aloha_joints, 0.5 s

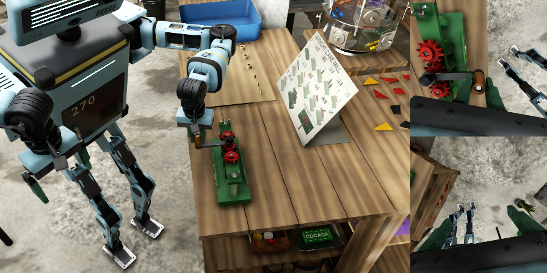R joints 0 136 33 110 132 -81 38, 407 -303 390, 0 0 -100, 0 -100 0, 110. L joints 106 34 -87 111 -93 94 14, 439 127 187, 1 3 -100, -89 -46 -3, 25. Torso joints 462. Base. Camera 981 -477 1012, -46 54 -71, 79 61 -4
[1.849, 0.590, -1.515, 1.931, -1.631, 1.634, 0.249, 0.23, -0.002, 2.370, 0.571, 1.920, 2.303, -1.408, 0.657, 1.00, 0.462, 0.000, 0.000, 0.000]

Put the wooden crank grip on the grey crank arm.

[1.851, 0.583, -1.518, 1.926, -1.630, 1.641, 0.251, 0.52, -0.003, 2.370, 0.571, 1.920, 2.303, -1.408, 0.657, 1.00, 0.462, 0.000, 0.000, 0.000]
